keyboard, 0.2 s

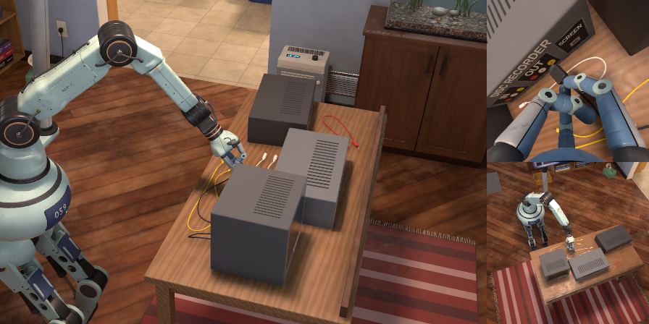R 46 1191 1616, 64 75 -17, -77 62 -16, 12, tips 0 27 100, 5 -1 142, -9 0 145. Base. Camera 1307, 2 58 81, 100 -3 0

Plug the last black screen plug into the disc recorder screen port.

> d5 f11 s21 e7 l3 x1
